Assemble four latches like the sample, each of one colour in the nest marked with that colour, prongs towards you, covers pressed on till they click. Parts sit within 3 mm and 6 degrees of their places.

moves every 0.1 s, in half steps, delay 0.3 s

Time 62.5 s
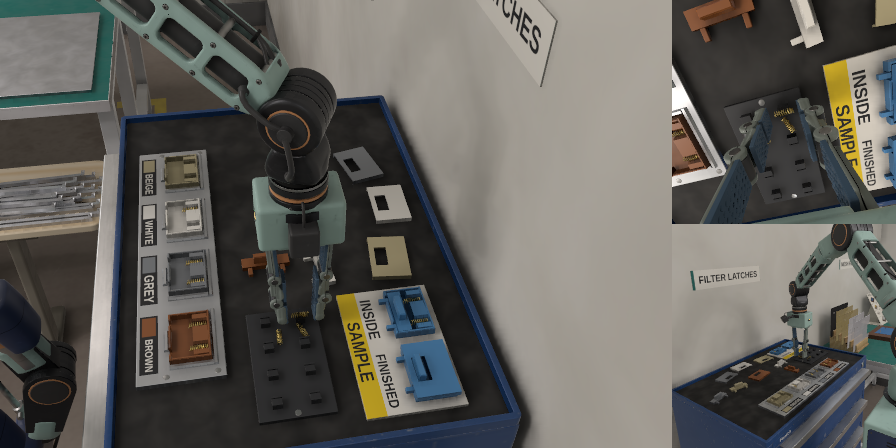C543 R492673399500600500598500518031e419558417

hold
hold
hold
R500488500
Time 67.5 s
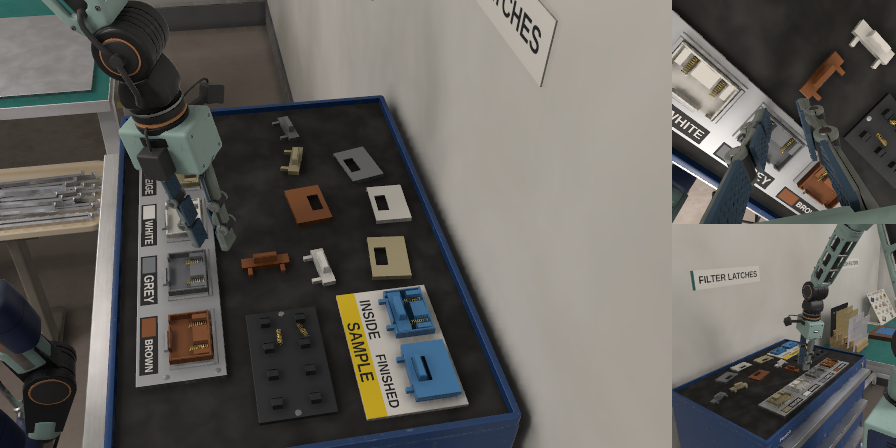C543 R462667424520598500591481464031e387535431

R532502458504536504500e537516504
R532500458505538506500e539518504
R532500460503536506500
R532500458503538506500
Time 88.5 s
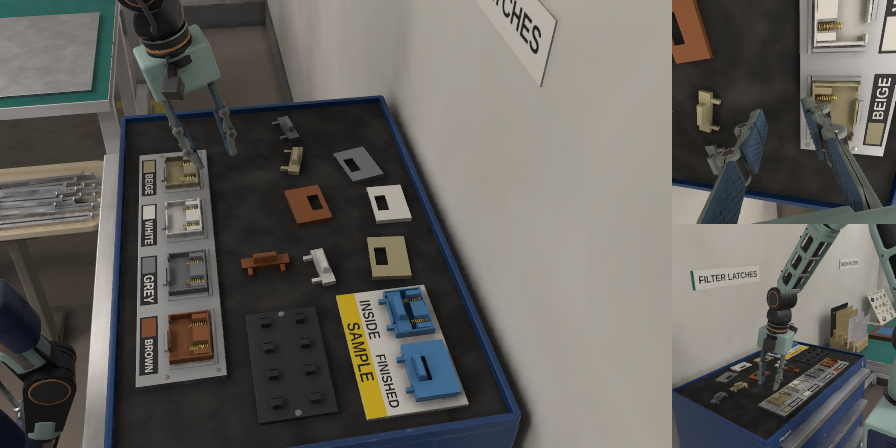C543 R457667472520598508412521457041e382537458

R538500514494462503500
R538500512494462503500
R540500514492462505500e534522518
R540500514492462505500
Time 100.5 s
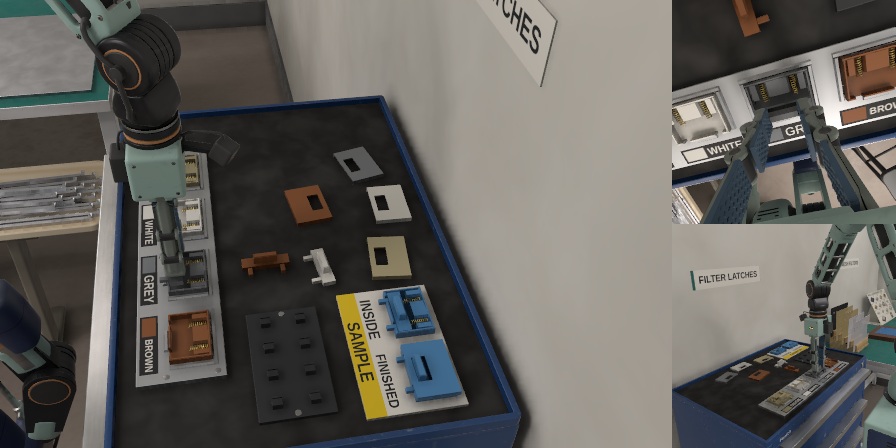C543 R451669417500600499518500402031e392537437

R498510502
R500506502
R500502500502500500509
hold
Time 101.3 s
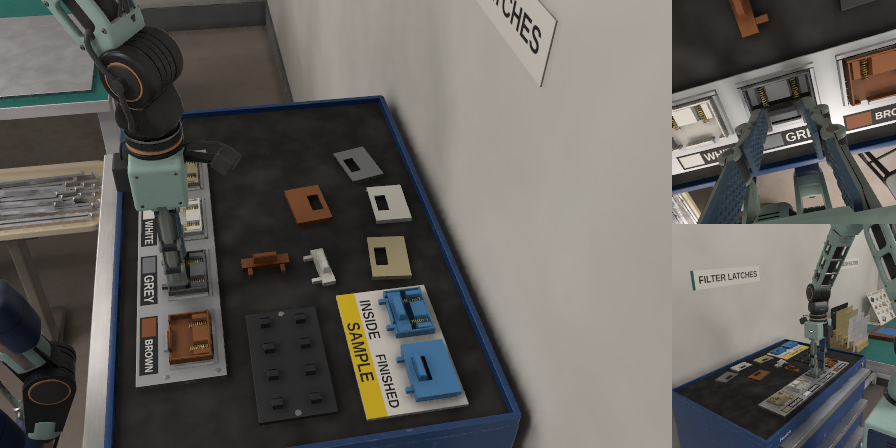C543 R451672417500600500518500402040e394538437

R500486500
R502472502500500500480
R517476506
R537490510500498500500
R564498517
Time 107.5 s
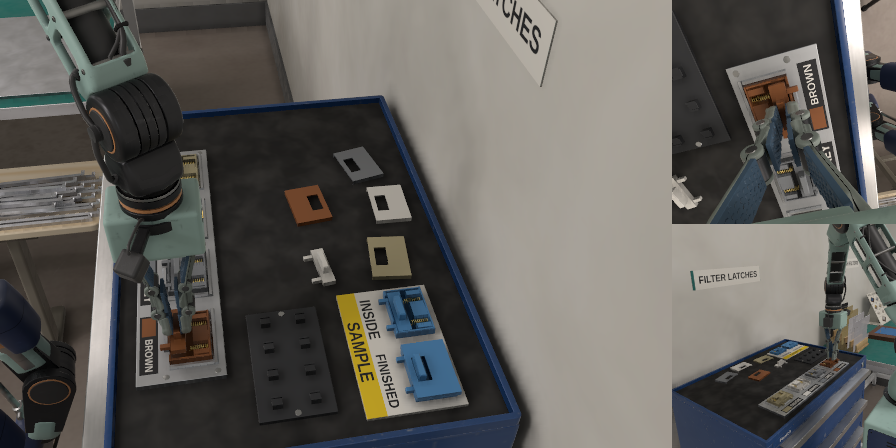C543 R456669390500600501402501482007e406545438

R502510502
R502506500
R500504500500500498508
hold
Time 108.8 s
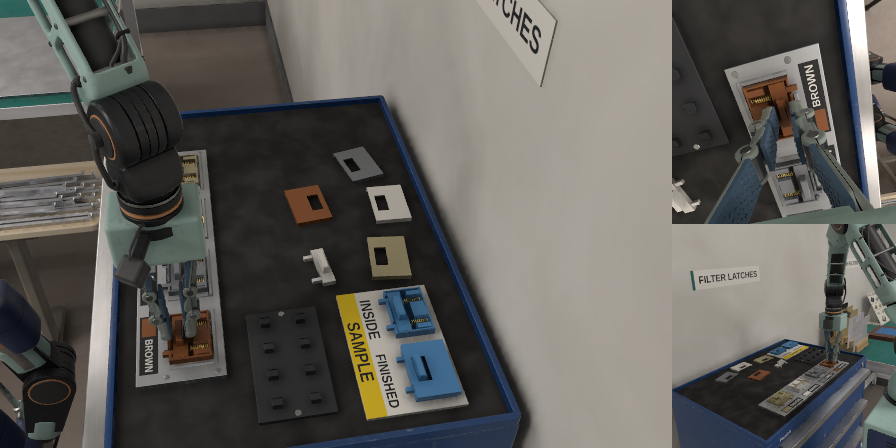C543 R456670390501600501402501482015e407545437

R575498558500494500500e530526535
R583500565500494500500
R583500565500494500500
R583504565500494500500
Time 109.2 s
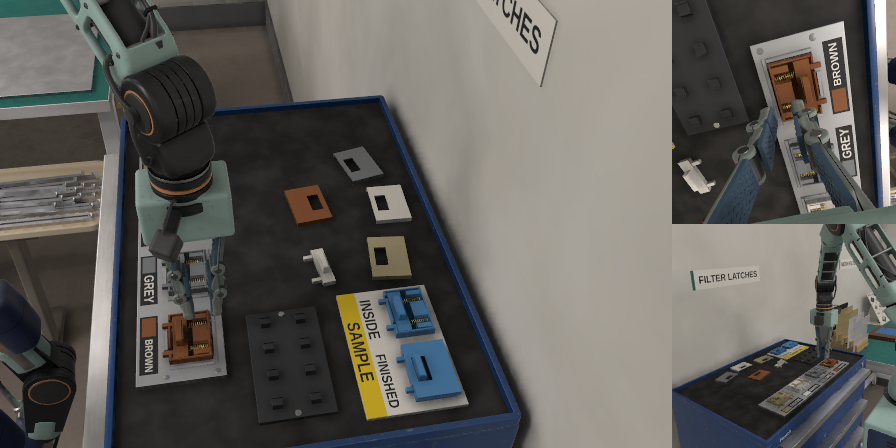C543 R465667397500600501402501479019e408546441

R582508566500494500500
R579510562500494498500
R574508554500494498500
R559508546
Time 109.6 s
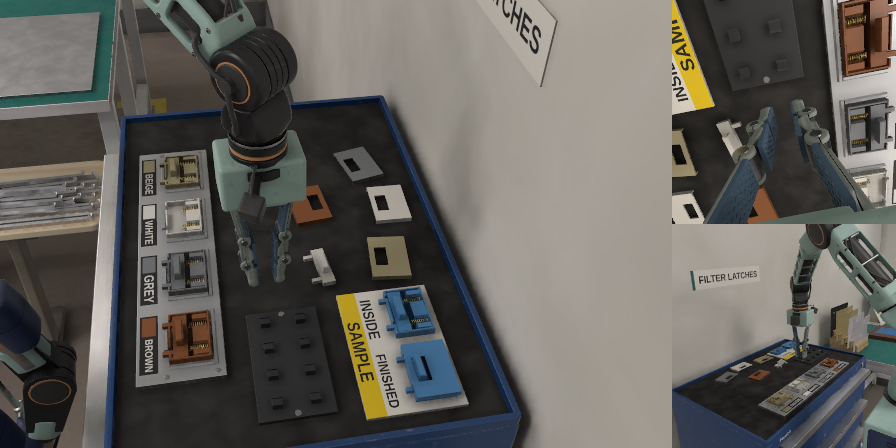C543 R483667411499600500403500474019e416553448

R540510532502496500500
R520506516
hold
R500498500500500498500
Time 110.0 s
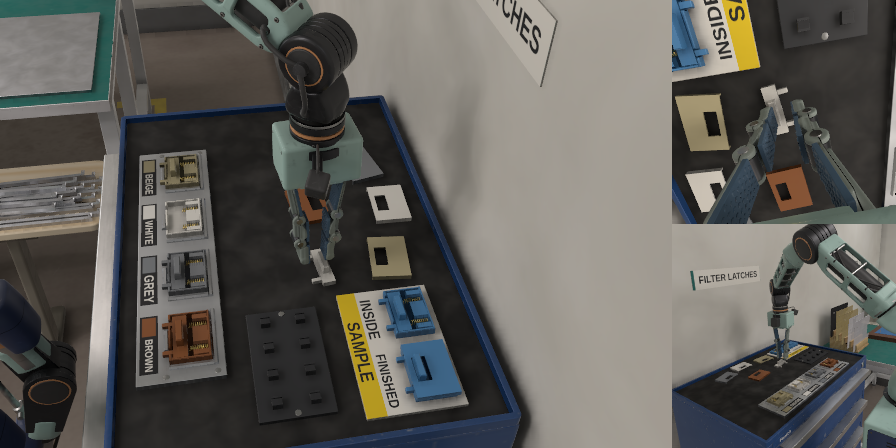C543 R498669423499600500404499471019e423562452

hold
R500502500
R500510500
R500518498
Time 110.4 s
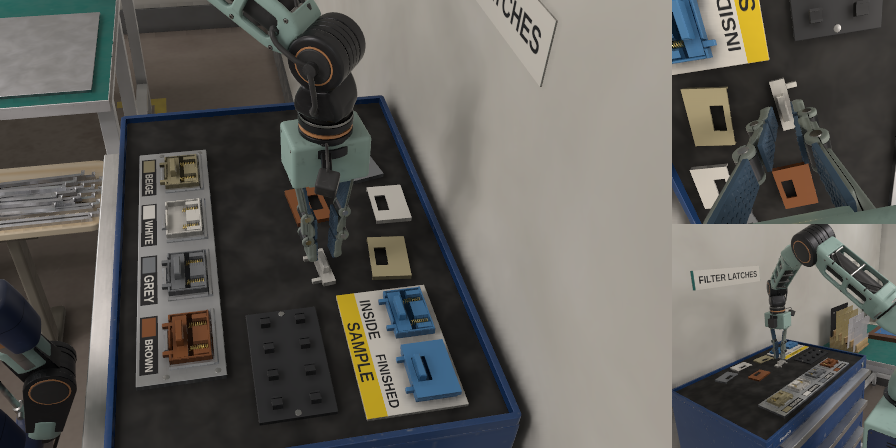C543 R499670424500600500405500470019e425564452

R500520498
R502518500
R500512500
R500506500
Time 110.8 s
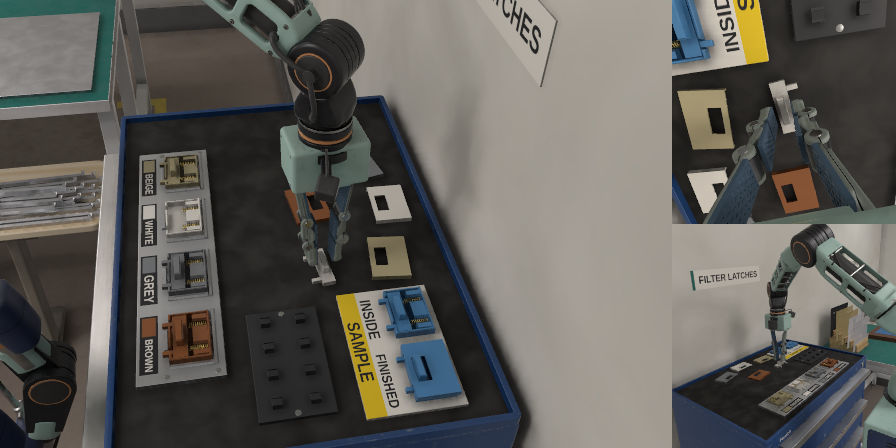C543 R499672424500600500405500470019e425565452

hold
R500500500500500500488
hold
hold
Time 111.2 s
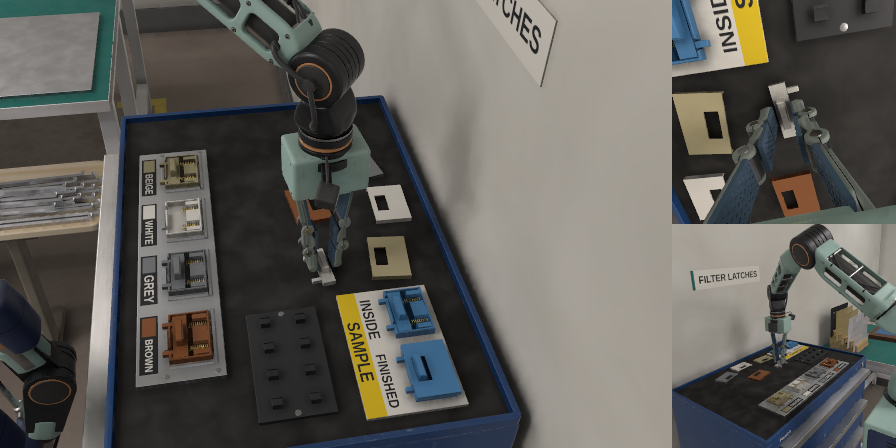C543 R499675424500600501405500470019e426566452

hold
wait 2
R500488500
R496476500
R481478506500502500500
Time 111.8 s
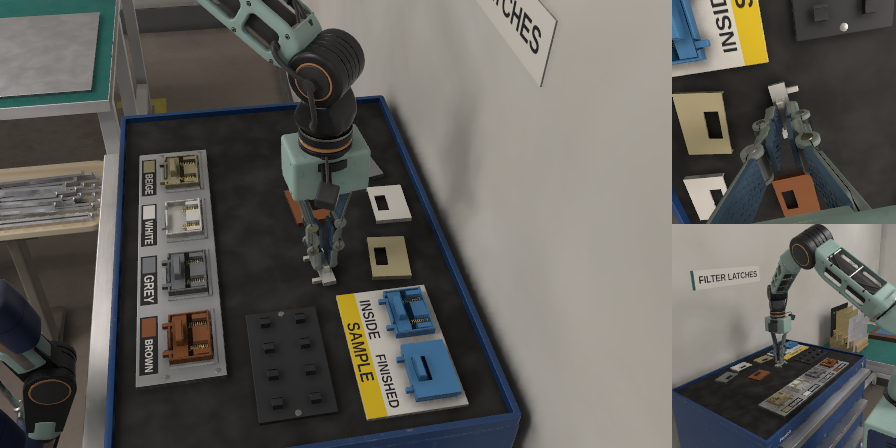C543 R499675424500600501405500470007e426566452

R460486516500504500500
R433484527500504500500
R407482536500504500500
R398486539500506500500e422440526
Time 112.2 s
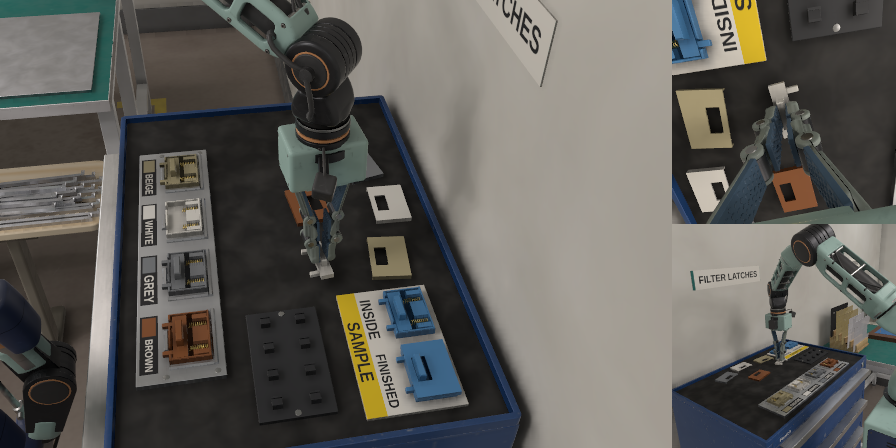C543 R497671424500600501404500471007e424563452

R398494539500506500500
R398500539500506502500
R399500537
R402500539500504502500
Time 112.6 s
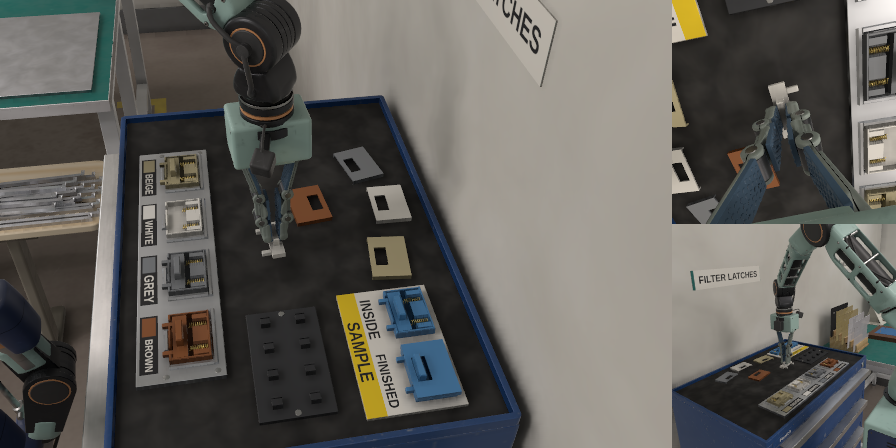C543 R479668431501600501403501474007e410551457

R407500536500506502500
R427502528
R452506517498502502500
R477504509498502502500
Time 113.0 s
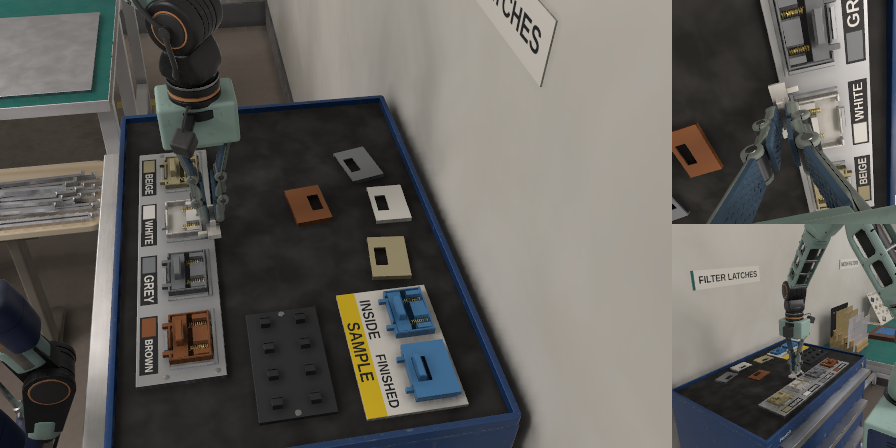C543 R457668439501600501403501478007e393541457

R494500503500502502500
R500500500
hold
hold
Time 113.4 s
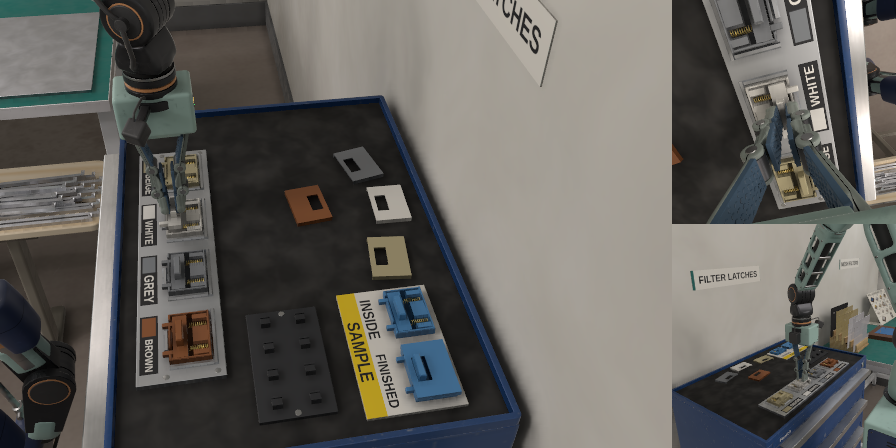C543 R446669444501600500402501480007e384537456

R500502502
R502506502
R500510500
R500512500
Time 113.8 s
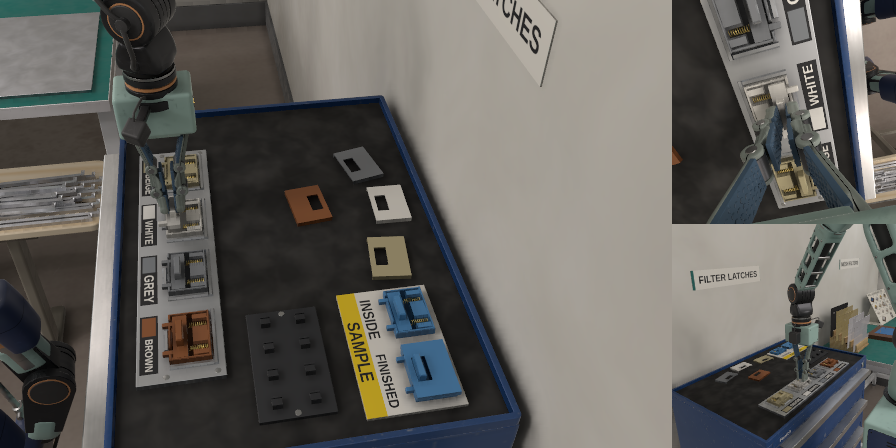C543 R445669444500600500402500480007e384537456

R500512500
R502510500
R502506500
R500502500500500498508
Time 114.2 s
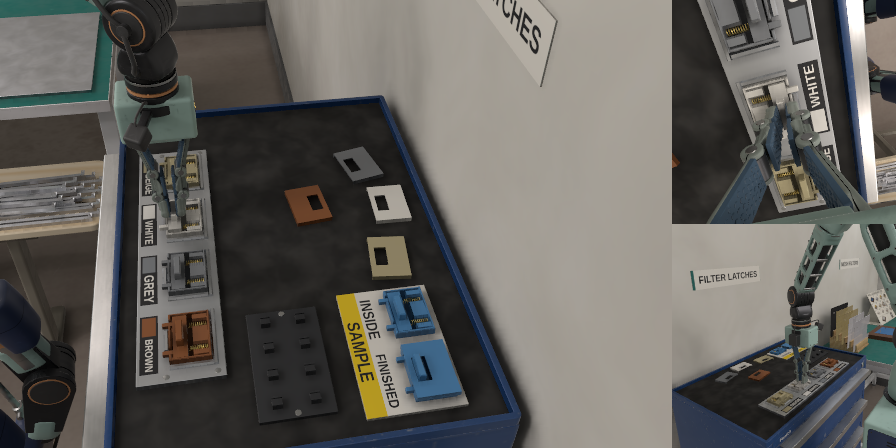C543 R446671444500600500402500480007e386538457

hold
R500500500
hold
hold
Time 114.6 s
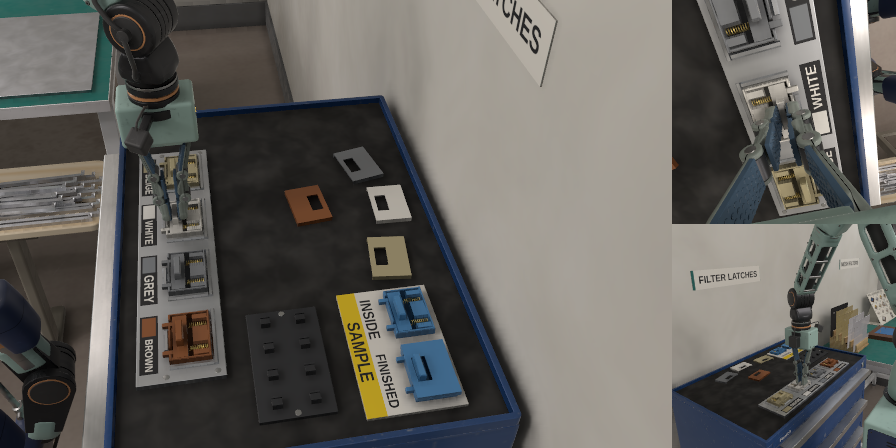C543 R446672444501600500402501480013e387538457

hold
R500484500
R502472500500500500540
R517476504502500500540
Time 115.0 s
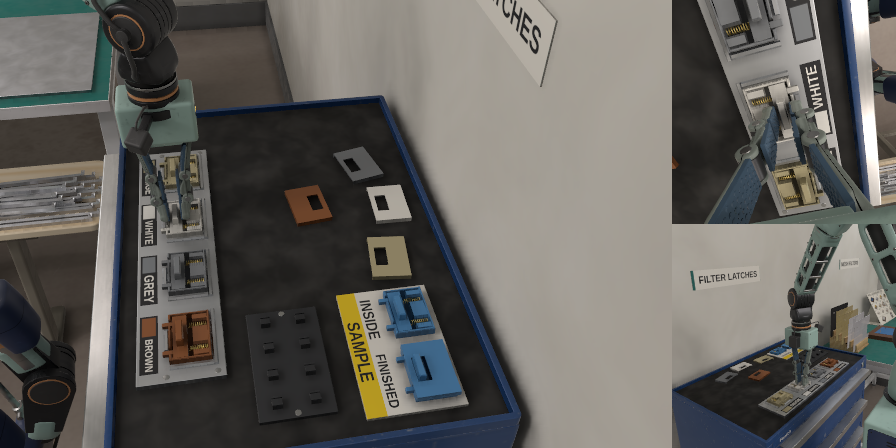C543 R446672444501600500402501480015e387538457

R535488510500498502540
R562496515500496502536
R583500521500494500500
R591500522500494500500
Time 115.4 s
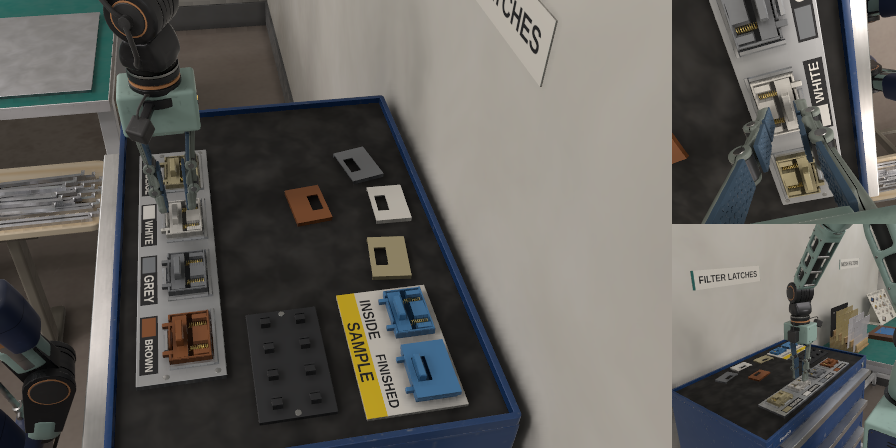C543 R448668445501600501402501480031e385537456

R589502523500494500500
R589506523500494498500
R591510522500494498500
R587512523502494498500e558550520
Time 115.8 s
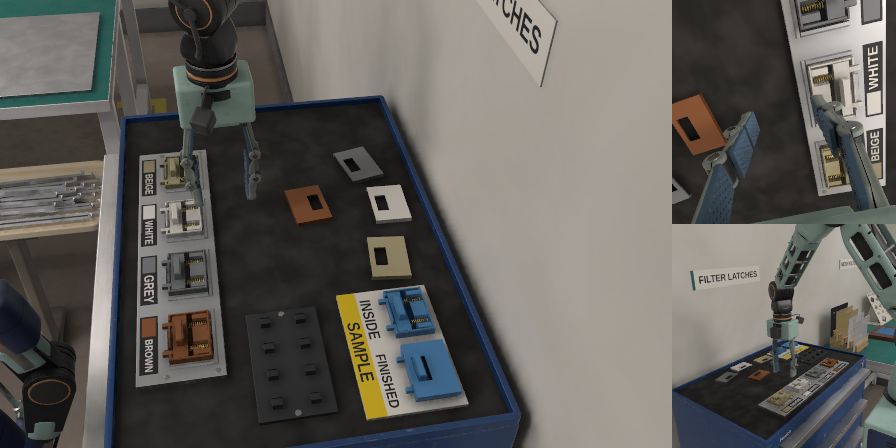C543 R466667449499600500403499476061e396544462

R583512519502496498500e554550514
R564512515500496498500
R543512509500496498500
R521506506
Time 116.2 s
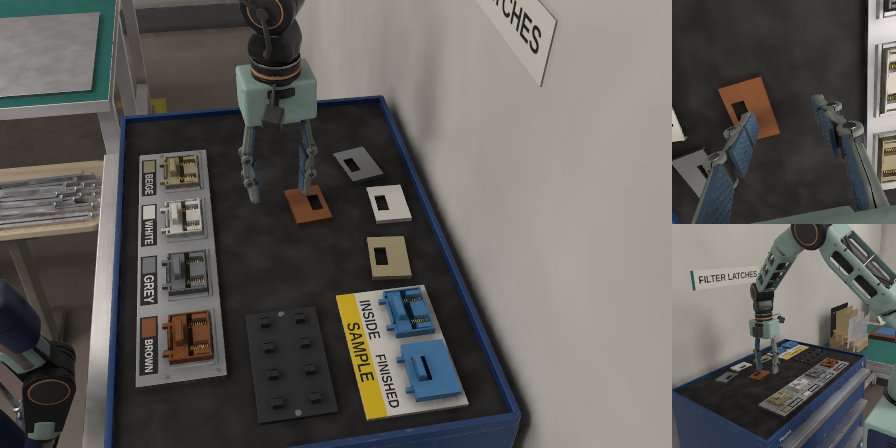C543 R485669454499600501404499472061e409554467

hold
hold
hold
R502512500
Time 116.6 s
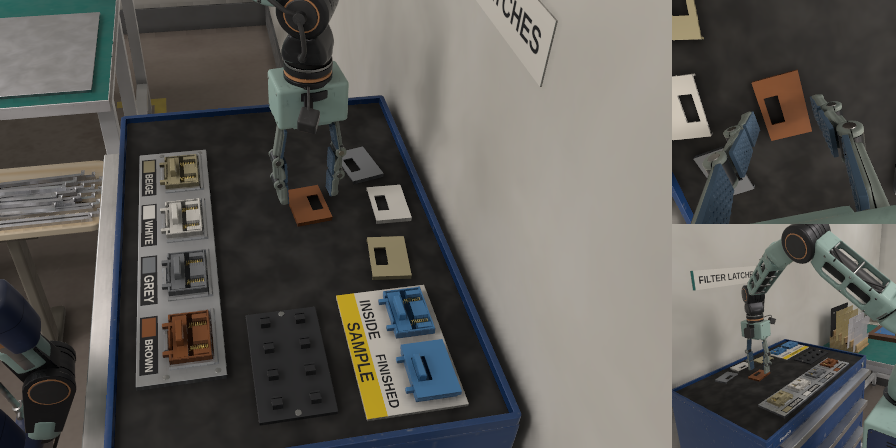C543 R493671456499600500405500470061e416561468

R502524500
R500526500
R500518500
R500510498
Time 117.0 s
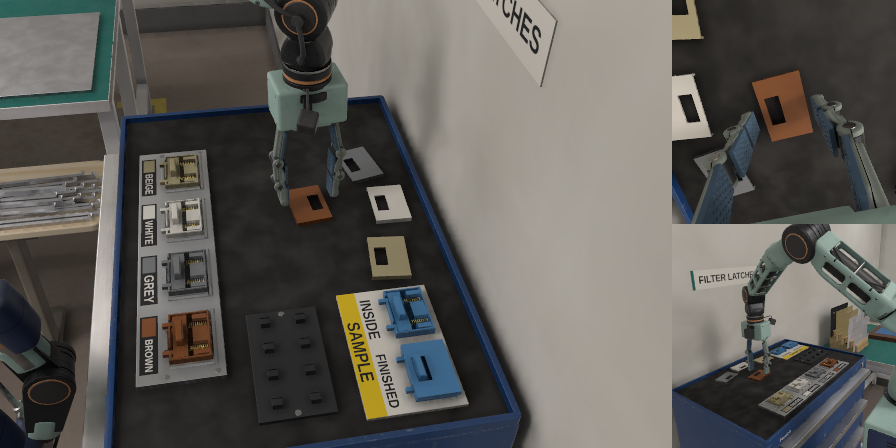C543 R493673456500600500405500470061e416561468

R500506498
hold
hold
R500500500500500500488
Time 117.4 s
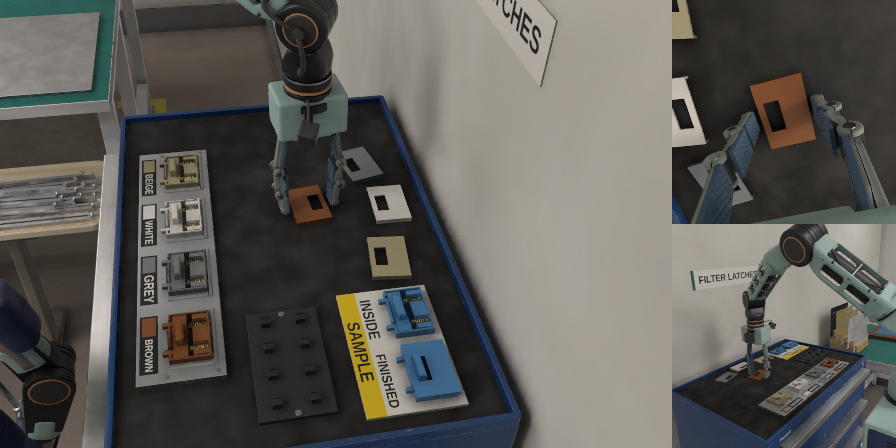C543 R493676456500600501405500470061e418563468

hold
hold
hold
hold
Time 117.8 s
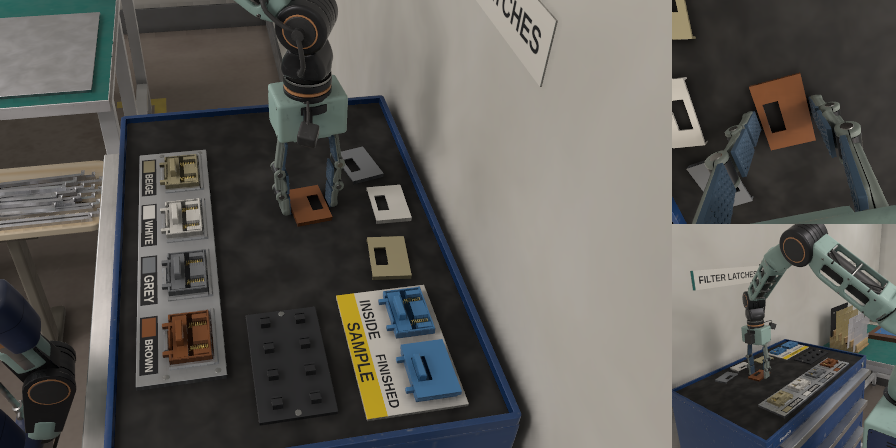C543 R493677456500600501405500470053e418563468

hold
R500486500
R500476498500498500500
R497480494500490500500
R495492488500478502500
R490496481500470502500
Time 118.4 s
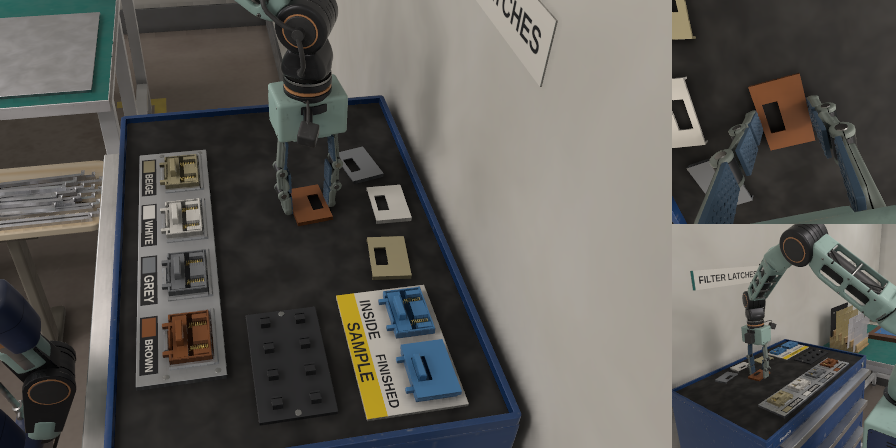C543 R493676456500600501405500470051e418563468

R487494473500466500500
R485494471502462500500
R485494469500462500500
R485494471500462500500
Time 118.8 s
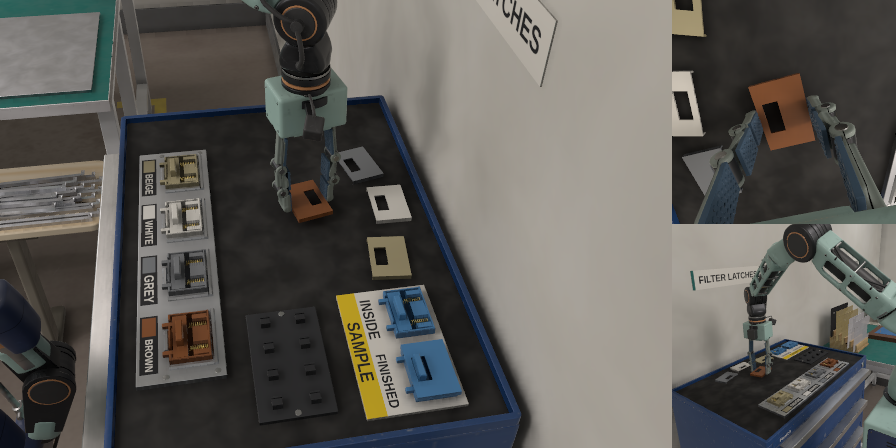C543 R492673453499600500410499457051e417560465

R485494471500464500500
R485494471500464502500
R485494471500462502500
R485496473500462500500
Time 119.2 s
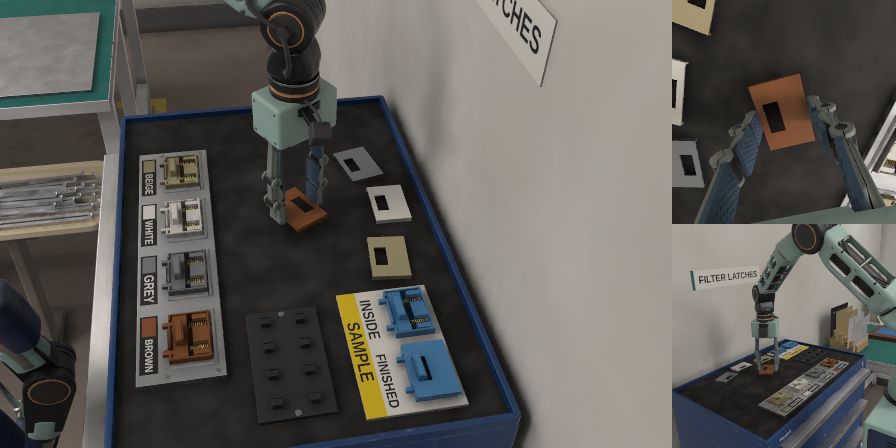C543 R489671447500600501426500433051e415556460

R485496471500464500500
R485494469500464500500
R485494471500462500500
R485496471500462500500
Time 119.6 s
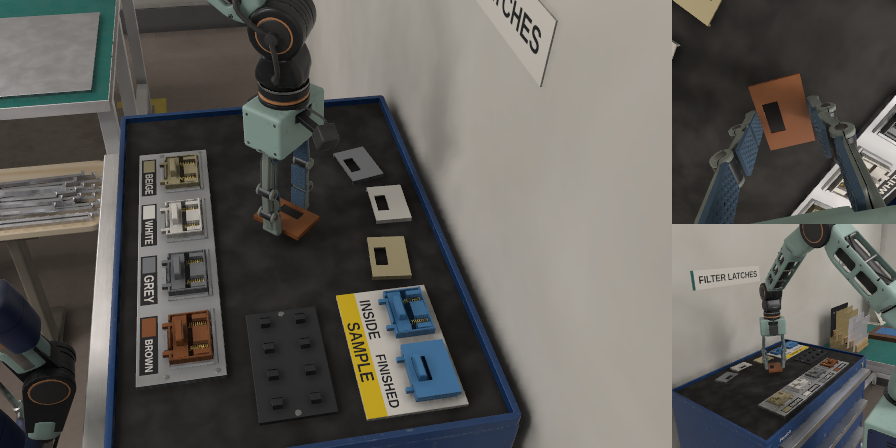C543 R485670441499600501448500415051e414553454

R485496471500464502500
R485496471500464502500
R485496471500464500500
R485498471500464500500e490492485
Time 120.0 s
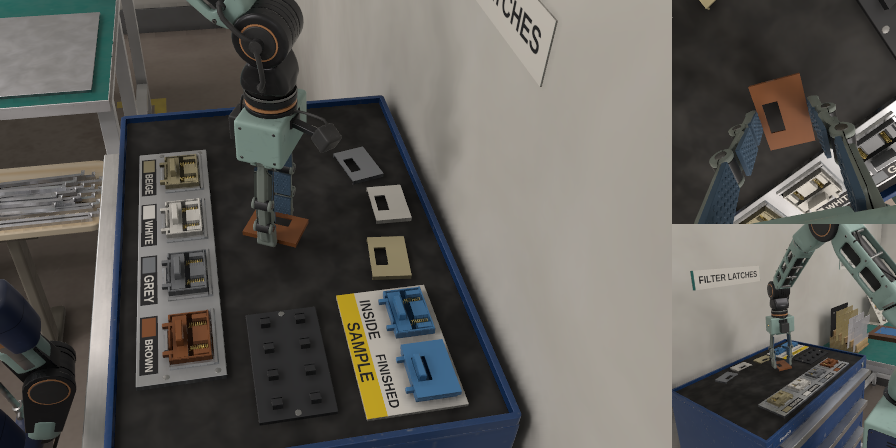C543 R482669435499600501474501404051e412550449

R485498471500462500500e491492487
R485498471500462500500
R485496471500462500500
R485496471500464500500
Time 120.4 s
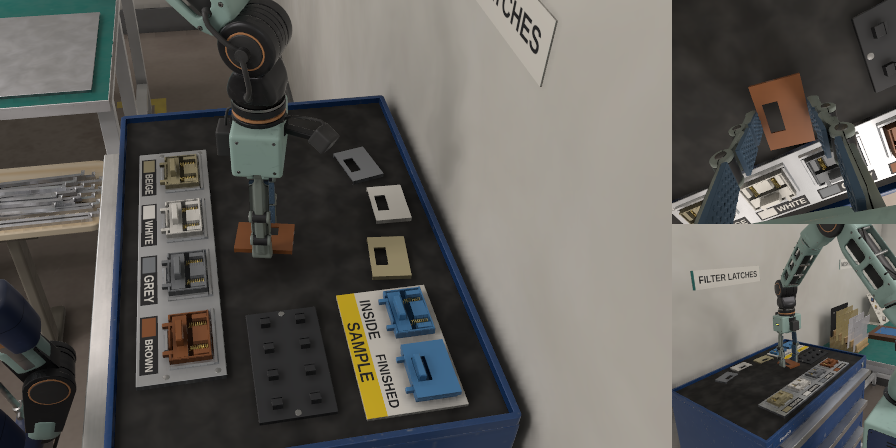C543 R479669428499600501501501400051e410548444

R487498471500464500500
R485500471498464500500
R485498471500464500500
R485498471500462500500
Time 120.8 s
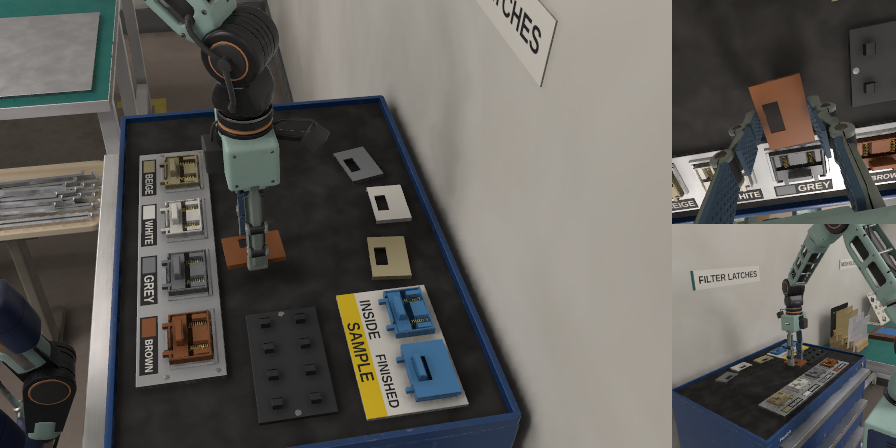C543 R476668422499600501529501404051e408546440

R485498469500462500500
R485500471500464500500
R485500471500464500500
R487498471500462500500
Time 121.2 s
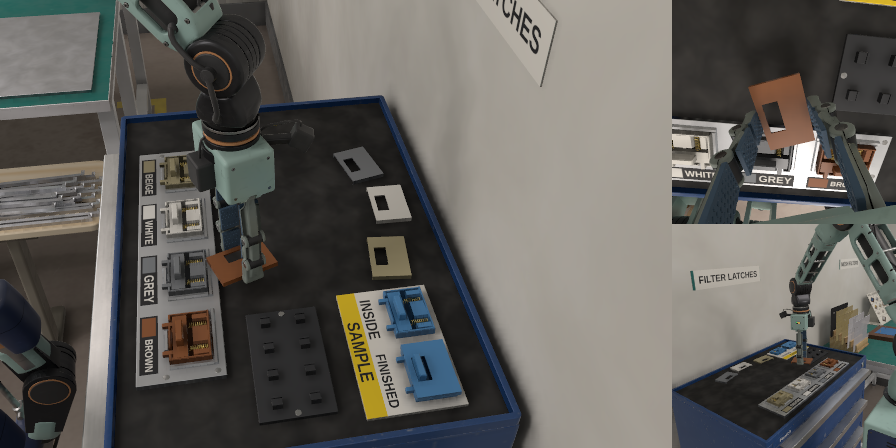C543 R472668416499600500555501416051e406545435

R485498471500462500500
R485500471500464500500
R485500471500464500500
R485500471500462500500
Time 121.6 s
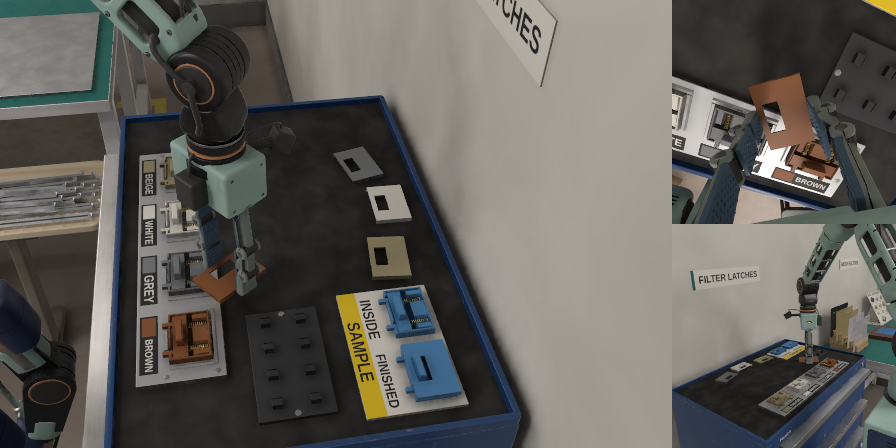C543 R469667409499600500576501435051e404543431

R485500471500462500500
R485500471500464500500
R485500471500464500500
R485500471500462500500
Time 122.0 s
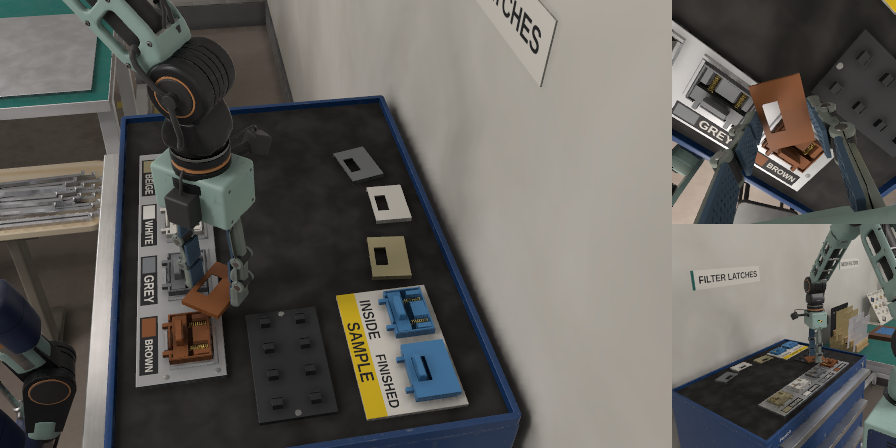C543 R466667403500600500591500459051e402543426

R485500471500462500500
R487500473500464500500
R487500475500464500500
R490502479500468500500
